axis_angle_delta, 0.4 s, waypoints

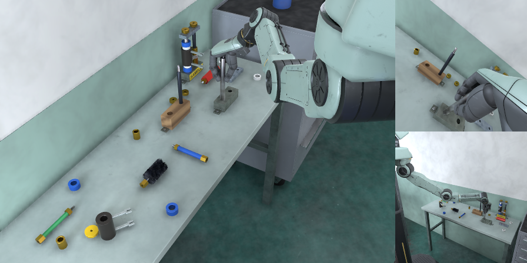R 649 -479 135, 1 0 -100, 99 11 1, 7, tips 20 43 149, 31 69 149, 8 69 150, -13 52 67. Base. Camera -45 519 952, 48 -58 -66, -79 -61 -3

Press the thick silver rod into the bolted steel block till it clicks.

position: 0.0 0.1 -0.4; gripper: 0.0; thumb: 0.2 1.9 -0.6; index: -0.2 -0.9 -0.3; middle: -0.1 -0.9 -0.4; ring: 0.0 0.0 0.0
